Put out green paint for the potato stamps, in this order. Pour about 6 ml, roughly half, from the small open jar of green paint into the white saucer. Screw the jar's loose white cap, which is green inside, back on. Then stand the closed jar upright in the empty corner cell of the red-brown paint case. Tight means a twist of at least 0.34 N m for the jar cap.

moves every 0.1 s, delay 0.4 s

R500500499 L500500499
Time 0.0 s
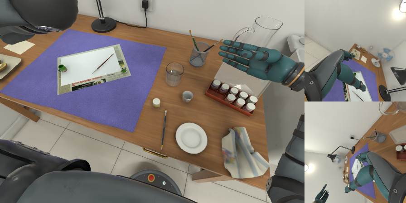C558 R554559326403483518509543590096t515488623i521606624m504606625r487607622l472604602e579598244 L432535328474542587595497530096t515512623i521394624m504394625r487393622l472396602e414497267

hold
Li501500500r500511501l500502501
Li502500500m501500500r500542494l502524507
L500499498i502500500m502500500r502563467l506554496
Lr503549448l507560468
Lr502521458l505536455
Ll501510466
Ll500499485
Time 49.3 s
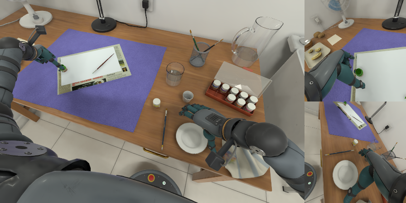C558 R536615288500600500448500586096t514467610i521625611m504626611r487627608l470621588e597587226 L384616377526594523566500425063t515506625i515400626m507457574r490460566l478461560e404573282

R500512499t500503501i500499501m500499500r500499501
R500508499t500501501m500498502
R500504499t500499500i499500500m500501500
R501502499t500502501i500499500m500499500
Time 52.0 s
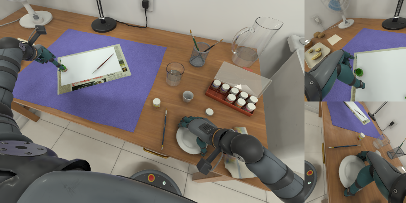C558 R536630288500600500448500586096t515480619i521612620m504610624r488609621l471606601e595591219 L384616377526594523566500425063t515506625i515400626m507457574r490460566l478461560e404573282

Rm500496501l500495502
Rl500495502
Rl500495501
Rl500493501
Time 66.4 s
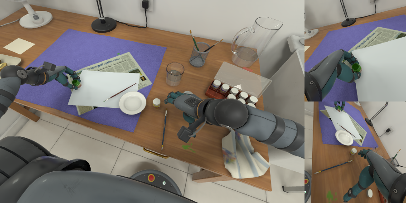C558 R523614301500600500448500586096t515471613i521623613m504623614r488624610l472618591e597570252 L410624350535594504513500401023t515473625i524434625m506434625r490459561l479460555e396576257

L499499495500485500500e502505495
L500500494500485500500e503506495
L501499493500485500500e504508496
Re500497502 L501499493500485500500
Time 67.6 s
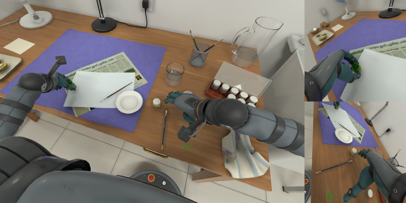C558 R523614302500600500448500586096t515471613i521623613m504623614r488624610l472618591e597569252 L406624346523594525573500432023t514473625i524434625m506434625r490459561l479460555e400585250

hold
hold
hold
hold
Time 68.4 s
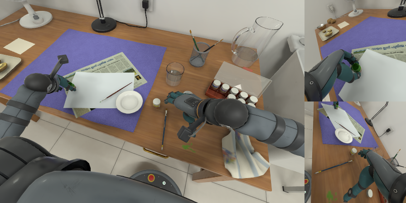C558 R523614302500600500448500586096t515471613i521623613m504623614r488624610l472618591e597569252 L406624345521594527580500440023t514473625i524434625m506434625r490459561l479460555e402587251

R466498518
R465498518
R465498517
R465499517500502500500e465499523
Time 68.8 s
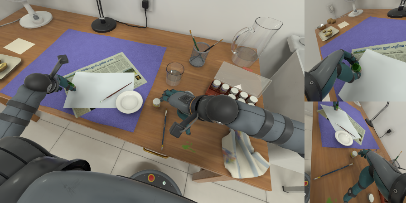C558 R517613305500600500448500586096t515470612i521624613m504624614r487625609l471620590e593570258 L406624345521594527580500440023t514473625i524434625m506434625r490459561l479460555e402587251

R465502517501506500500e462499521
R465505517501509500500
R465507516501511500500e457502514
R466507516501512501500t500502501i500498501m500498501r500498502l500499501e458495513
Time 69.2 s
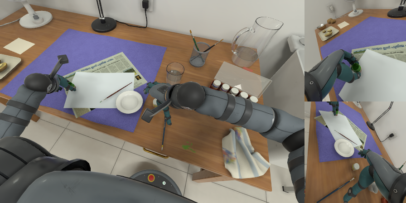C558 R502613313500600500448500586096t515470612i521624613m504624614r487625609l471620589e578572270 L406624345521594527580500440023t514473625i524434625m506434625r490459561l479460555e402587251

R470508514501512501500i500496502e461494510
R475511512501510500500t500501501i500498501r500499501
R483514507501506500500i500498501
R492516503501503501500t500504503i500497502m500498501r500496503l501496504
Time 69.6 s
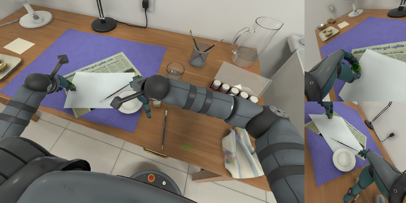C559 R486613326501600499461501592096t515470612i521624613m504624614r487625609l471620589e560570282 L407622351521594527579500439023t514473625i524434625m506434625r490459561l479460555e401585257

R498516500t500503502i500497503m500496504
R500515499t500501501i500501500m500500501
R501512499t500504502i500498501m500499501
R501510498500500500500t500502501i500499501m500498501
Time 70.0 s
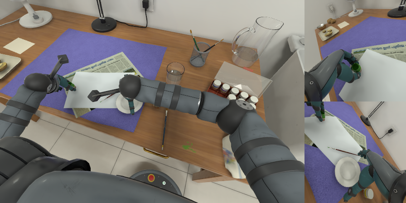C559 R475618332501600499474501597096t515471613i521621614m504623615r488623611l471619590e545569285 L407622351521594527579500439023t514473625i524434625m506434625r490459561l479460555e401585256

R501507499i500496502m500497501
R500503499i500500501m500499501
Ri500500499
Ri500501499
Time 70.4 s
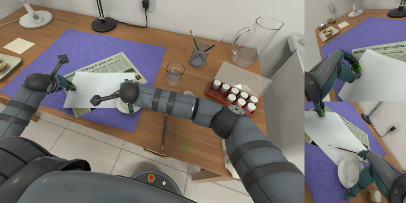C559 R474624332500600500475500597096t515475616i521619616m504621617r488619614l472615594e544573283 L407622351521594527579500439023t514473625i524434625m506434625r490459561l479460555e401585257

Rt500501501i500495503m500497502r500498502l500497502
Rt500504503i500497503m500494504r500496503l500495504
Ri500495503r500495503l500495504
Rt500504502i500494504m500494503r500494503l500495504
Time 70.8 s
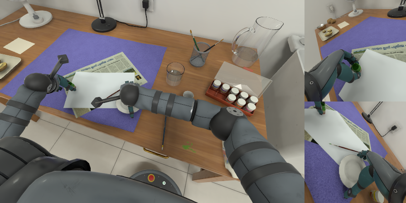C559 R474627332500600500475500597096t515476616i521617617m504619618r488619614l472615594e544574283 L407622351521594527579500439023t514473625i524434625m506434625r490459561l479460555e401585257

Ri500494504m500494503r500495503l500495503
R501500499t500501500i500498500m500494503r500496503l500495503
Ri500495502m500500499r500493503l500496503
Rt500508502i500494502m500501499
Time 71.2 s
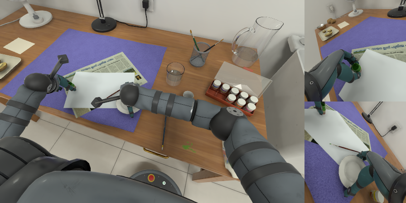C559 R474626332500600500475500597096t515480619i521613620m504613622r488614617l472610598e544574283 L407622351521594527579500439023t514473625i524434625m506434625r490459561l479460555e401585257

Rt500513504i500491503m500499499
Ri500491503m500497500r500497501
Rr500496501
Rt498509502i499490504m500496501r500498501
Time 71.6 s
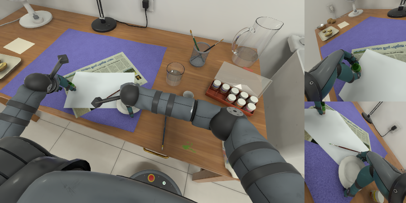C559 R474627332500600500475500597096t515480619i521611622m504610623r488607621l472604602e544574283 L407622351521594527579500439023t514473625i524434625m506434625r490459561l479460555e401585257

Ri499489504
hold
R501500499t497508501i500488504m501495501r501496501
hold
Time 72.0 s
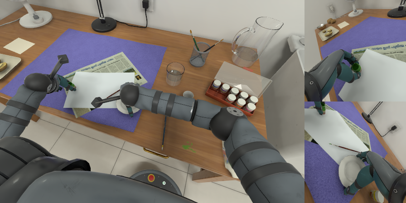C559 R474626332500600500475500597096t516483621i521612622m504611622r487608621l472603603e544574283 L407622351521594527579500439023t514473625i524434625m506434625r490459561l479460555e401585257

R501498499
R501496499
R501492499
R500489498
R500489498
R500490499
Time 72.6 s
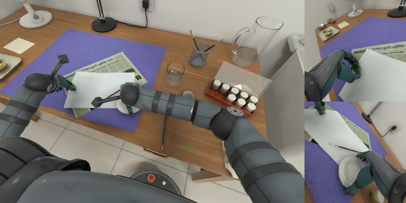C559 R474626332500600500475500597096t516483620i521611622m504611623r488608621l472603603e544573283 L407622351521594527579500439023t514473625i524434625m506434625r490459561l479460555e401585257

R501492499
R500495499
R501497499
hold
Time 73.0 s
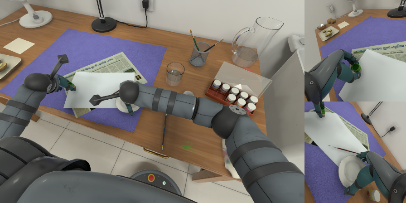C559 R474623332500600500475500597096t516483620i522611622m504611623r488608621l472603603e544572284 L407622351521594527579500439023t514473625i524434625m506434625r490459561l479460555e401585257

Rt497507502i498489504
hold
hold
R500496499
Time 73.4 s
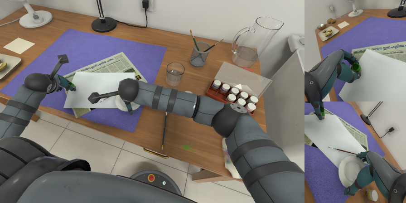C559 R474620332500600500475500597096t516483620i522611622m504611623r488608621l472603603e544571284 L407622351521594527579500439023t514473625i524434625m506434625r490459561l479460555e401585257

R501491499e499493503
R502485497e501490504
R505483495500499500500
R510487491500498500500 L500499498500498500500
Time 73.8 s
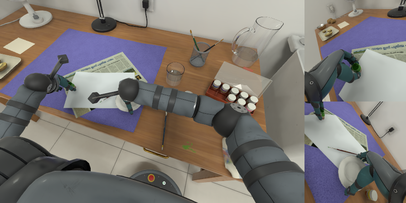C559 R474620332500600500475500597096t514482620i521611622m504611623r488608621l472603603e544571284 L407622351521594527579500439023t514473625i524434625m506434625r490459561l479460555e401585257

R517493486500497500500 L500499497500496500500
R521496482500496500500 L500498495500492500500
R524499480500496500500 L499498494500489500500
R525500480499496500500 L498499494500488500500
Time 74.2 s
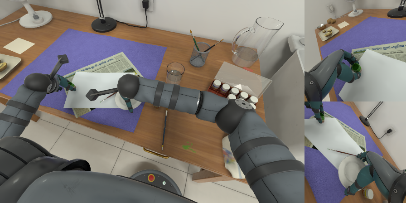C559 R475615332500600500475500597096t514483620i521611622m504611623r488608621l472603603e546568285 L407622351521594527579500439023t514473625i524434625m506434625r490459561l479460555e401585256

R525500480499496500500t499508502i499491503 L498500494500488500500
R523500480500496500500e525498492 L498499494500488501500
R521500482500496500500 L499499494500488501500
R516500487499497500500 L500499494500488500500e503503507
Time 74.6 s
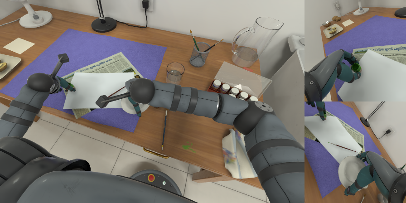C559 R483613325500600501470499595096t514483620i521611622m504611623r488608621l472603603e557569283 L406622350518594529586500448023t514473625i524434625m506434625r490459561l479460555e403587257

R510501491499498499500 L501500494500488500500
R504500495 L502499494500488500500
L504499493500488500500
R501499499 L505499493500488500500
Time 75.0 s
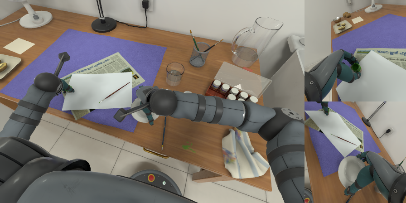C559 R493613316500600501464499593096t515483620i521611622m504611623r488608621l472603603e569569279 L405622348512594532594500465023t514473625i524434625m506434625r490459561l479460555e405589259

L505499493500488500500
Rt500507501r500496501 L506499493500488500500
L506500493500488500500
L506500493499488500500
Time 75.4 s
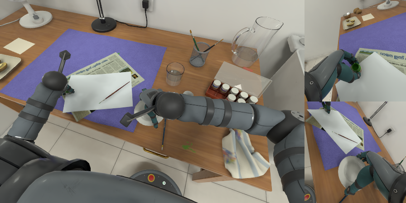C558 R496616309500600500461500592096t515483621i521611622m504611623r488608621l472603603e572571274 L405624339505594534599500485023t514473625i524434625m506434625r490459561l479460555e408594256

L506500494499490500500
L504499496500493500500
Rt497507502r501496501 L502499497500496500500
L501499498500498500500
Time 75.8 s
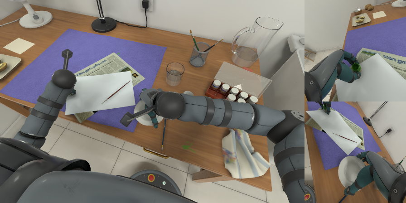C558 R496615309500600500461501592096t516483620i521611622m504611623r488608621l472603603e572571274 L407624337499594535600500503023t514473625i524434625m506434625r490459561l479460555e412597259

hold
Rr501494502
Rr501497501
Rr501494502
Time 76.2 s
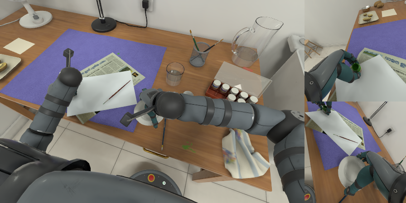C558 R496615309500600500461501592096t516482620i521611622m504611623r488607621l472603603e572571274 L408624335495594533599500515023t514473625i524434625m506434625r490459561l479460555e415598262

Rr500496501 L501501498
L501502499e498498500
L501504499
L500505499
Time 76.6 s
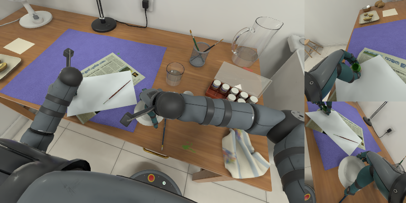C558 R496615309500600500461501592096t515482620i521611622m504610623r488607621l472603603e572571274 L409624335495594533599500516023t514473625i524434625m506434625r490459561l479460555e415598262

L501505499
L501503499t501495499i499502499m500502499
Lt500498500i500501500m500501500
Lt500501500i500499500m500499500
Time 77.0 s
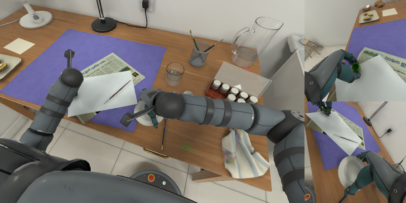C558 R496616309500600500461501592096t515482620i521611622m504610623r488607621l472603603e572571274 L409626335495594533599500515023t514473625i524434625m506434625r490459561l479460555e414598262

Lt500501500i500499500
Lt500502500i500498500m500498500
Lt500503500i500497500m500497500
Lt500506500i500494500m500494500r500500501l500500501
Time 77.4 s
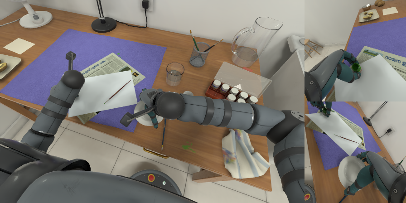C558 R496616309500600500461501592096t515482620i521611622m504610623r488607621l472603603e572571274 L409627335495594533599500515024t514473625i524434625m506434625r490459561l479460555e415599261

Lt501508500i500493500m500492500r500500502l500500502
Lt501506500l500501503
Lt501503500r500500502
Lr500500502
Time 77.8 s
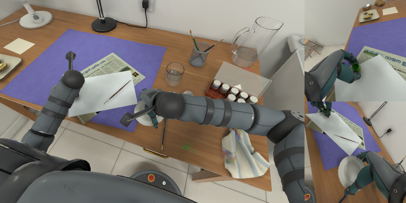C558 R496616309500600500461501592096t515482620i521611622m504610623r488607621l472603603e572571274 L409627335495594533599500515028t514475625i524432625m506432626r490459561l479460555e415599261

Lr500500502l501500501
hold
L500499499501503500500r500501501
Rt497507501i499492503r501495501 L500498499501507500500
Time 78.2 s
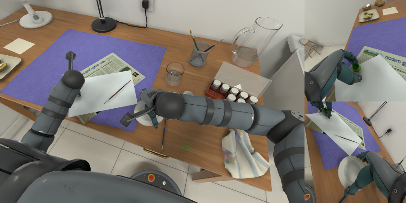C558 R496616309500600500461501592096t515482620i521611622m504610623r488607621l472603603e572571274 L409627335495594533599500515043t515483625i524425625m506424626r490459564l478461558e415599261

L499497499500511500500
L499497499500515500500
Rr501493502 L499497499500518500500
L500497499500519500500
L500498499500518500500e487488484
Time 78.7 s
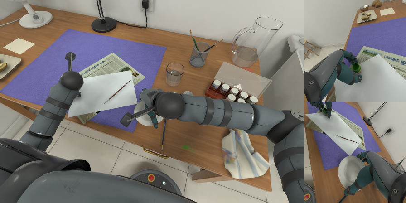C558 R496616309500600500461501592096t515482620i521611622m504610623r488607621l472603603e572571274 L409627335497594534599500510043t515483625i524425625m506424626r490460566l479461559e414598259

L499499499500518500500
L499499499501518500500
L500499499501518500500
L500499499500518500500
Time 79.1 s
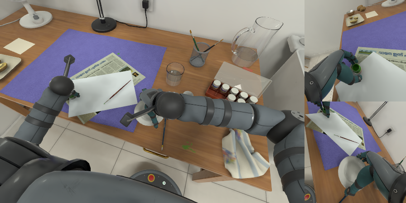C558 R496616309500600500461501592096t514482620i521611622m504610623r488607621l472603603e572571274 L409626335506594533599500484043t515483625i524425625m506424626r490460566l479461559e409595253

L499499500500518500500
L499499500501518500500
L499499499501518500500e491486492
Rt499507502i499493502r501494502 L499500499500517500500
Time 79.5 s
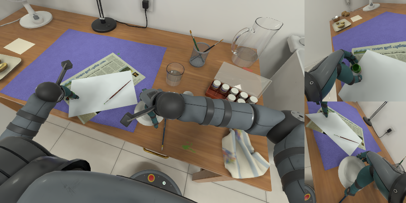C558 R496616309500600500461501592096t514482620i521611622m504610623r488607621l472603603e572571274 L409626335515594531590500457043t515483625i524425625m506424626r490460566l479461559e404590245

L500499500500517500500
L500499500500518500500
L500499500500518500500
L499499500501518500500
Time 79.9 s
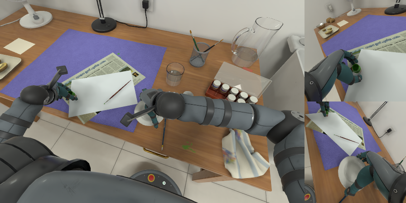C558 R496616309500600500461501592096t514482620i521611622m504610623r488607621l472603603e572571274 L408626336523594526575500434043t515483625i524425625m506424626r490460566l479461559e400584240

L499499500501518500500e495491503
L500499500500518500500e498497505
L501499500500518500500e500502507
L501499500501519500500
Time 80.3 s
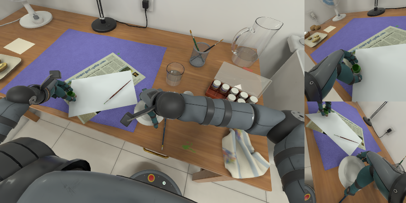C559 R496613314500600500462501593096t515482620i521610622m504610623r488607622l472603603e572569278 L409624342529594518553499415043t515483625i524425625m506424626r490460566l479461559e396575246

L500499499500519500500
L500500499500518501500
L501500500501518501500
L501502500500518500500
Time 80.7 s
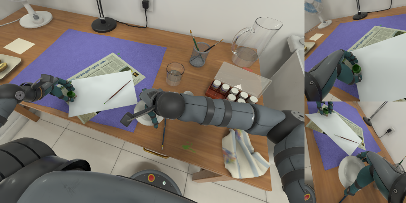C559 R496613314500600500462501593096t515482620i521610622m504610623r488607622l472603603e572569278 L409624342533594509528500404043t515483625i524425625m506424626r490460566l479461559e394573247

L501502500500516500500
L501501500500512500500
L501500499500508500500
L500500499501504500500
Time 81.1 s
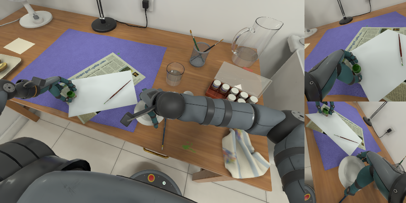C559 R496613314500600500462501593096t515482620i521610622m504610623r488607622l472603603e572569278 L409624342534594500500500400043t515483625i524425625m506424626r490460566l479461559e393572252

L500500498
hold
Lt500496500i500503500m500503500
L501499499t500494500i500505500m500506500
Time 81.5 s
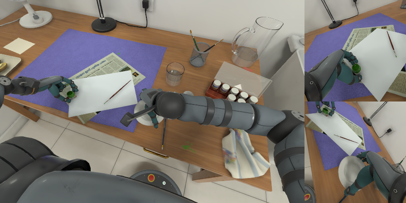C559 R496613314500600500462501593096t515482620i521610622m504610623r488607622l472603603e572569278 L409625342534594493481500402043t515483625i524425625m506424626r490460566l479461559e394572257

Lt500494500i500505500
Lt500494500i500505500m500506500
Lt500494500i500505500m500506500
Lt500494500i500505500m500506500
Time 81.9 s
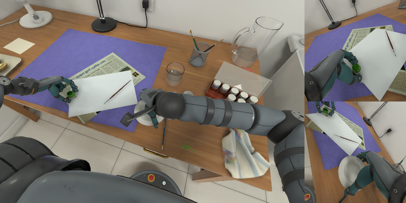C559 R496613314500600500462501593096t515482620i521610622m504610623r488607622l472603603e572569278 L409625342534594493480500402042t515482625i524425625m506425626r490460566l479461559e394572257

Lt500497500i500506500m500506500
Rt497507501r501495501 Lt500499499i500506500m500501499
Lt500493498i499502499m500503498
Lt500489498i499503499m500505498r500499498l500500498
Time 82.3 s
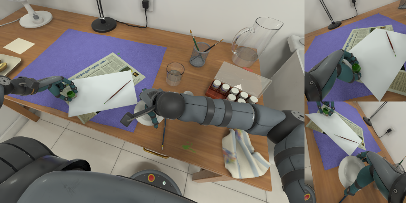C559 R496613314500600500462501593096t515482620i521610622m504610623r488607622l472603603e572569278 L409625342534594493480500402027t515474625i524432626m506432626r490460566l479461559e394572257

Lt500491498r500500497
Lm500504499r500500497l500500497
Lr500500497
Lr500499498l500499498
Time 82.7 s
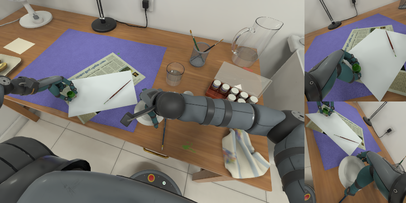C559 R496613314500600500462501593096t515482620i521611622m504610623r488607622l472603603e572569278 L409625342534594493480500402024t515475625i524436626m506435625r490460566l479461559e394572257

hold
hold
L502498498500498500500
L503497497500495500500
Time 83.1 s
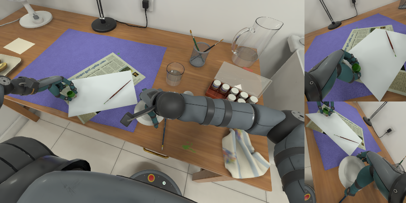C559 R496613314500600500462501593096t515482620i521611622m504610623r488607621l472603603e572569278 L409625342534594493480500402023t515474625i524436626m507435626r490460561l479460556e394572257

L504495495500492501500
L506494494500489500500
L507494493500488500500
L508495494500488500500
L508496494500488500500e503504489
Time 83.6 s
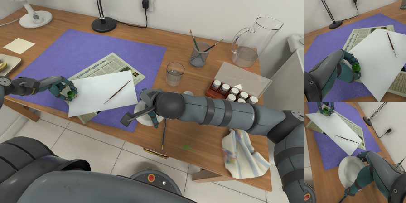C559 R496613314500600500462501593096t515482620i521611622m504610623r488607621l472603603e572569278 L409625342534594494483500401023t515474625i524436626m507435626r490459561l479460555e394572256

L508497495500488500500e506510489
L508499495500487500500
Rt499507502m500496501r500495502 L508499494500487500500
L508499494500488500500
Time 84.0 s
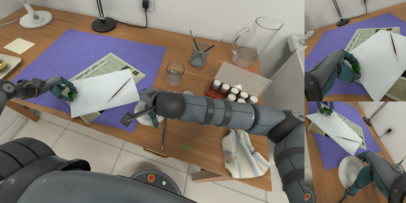C559 R496613314500600500462501593096t515482620i521611622m504610623r488607621l472603603e572569278 L412623340534594500501500400023t515473625i524436626m507434626r490459561l479460555e394572249

L508500494500488499500
L508500494500488499500
L508499495500488500500
L508499495499487500500
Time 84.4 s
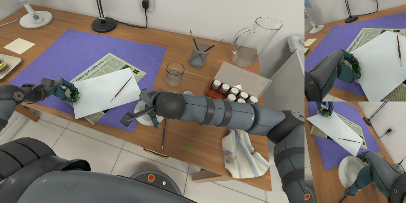C559 R496613314500600500462501593096t515482620i521611622m504610623r488607622l472603603e572569278 L415622338533594507520500402023t515473625i524436626m507434626r490459561l479460555e396576244

L508499495500487500500
L508499495500489500500
L507499495500490500500
L505500496500492500500
